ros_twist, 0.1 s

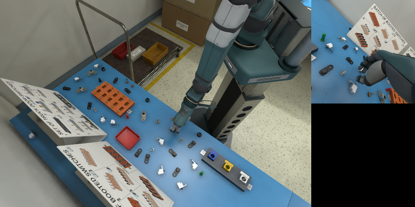R 402 283 92, 5 3 -100, 78 62 6, 17, tips 15 31 124, 24 63 125, 6 63 125. Base. Camera 579 613 870, -10 -52 -85, -99 15 2

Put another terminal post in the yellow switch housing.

twist: {linear: {x: 0.169, y: -0.188, z: -0.021}, angular: {x: 0.04, y: 0.04, z: -0.65}}
gripper: {position: 0.017}
thumb: {thumb_x: 0.000, thumb_y: 0.000, thumb_z: 0.000}
index: {index_x: 0.000, index_y: 0.000, index_z: 0.000}
middle: {middle_x: 0.000, middle_y: 0.000, middle_z: 0.000}
cmd_vel: {linear: {x: 0.000, y: 0.000}, angular: {z: 0.00}}
